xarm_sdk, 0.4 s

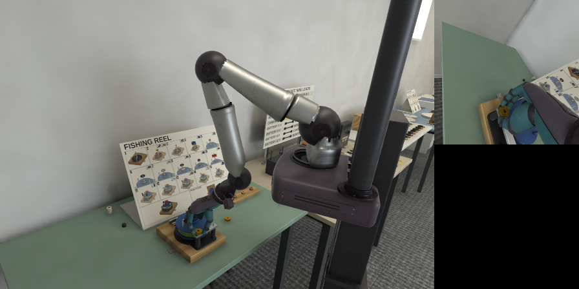R 378 115 105, 4 2 -100, 94 34 4, 20, tips 15 29 125, 24 64 126, 6 65 126, -10 40 67, -21 39 60. Base. Camera 17 857 732, 36 -86 -35, -91 -41 6
arm.set_servo_cartesian([377.7, 114.7, 105.5, 177.5, -0.3, 110.2])
arm.set_gripper_position(178)
arm.move_thumb(15.4, 29.2, 125.1)
arm.move_index(24.1, 63.9, 126.0)
arm.move_middle(6.2, 64.6, 125.5)
arm.move_ring(-9.6, 40.3, 66.6)
arm.move_little(-21.5, 39.1, 60.0)
base.move(0.0, 0.0, 0.0)

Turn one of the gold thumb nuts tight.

arm.set_servo_cartesian([377.7, 115.0, 105.6, 177.5, -0.2, 109.7])
arm.set_gripper_position(14)
arm.move_thumb(19.2, 63.6, 109.2)
arm.move_index(20.9, 43.9, 118.6)
arm.move_middle(5.3, 48.0, 118.2)
arm.move_ring(-9.6, 40.3, 61.7)
arm.move_little(-20.5, 40.1, 55.1)
base.move(0.1, -0.1, 0.0)
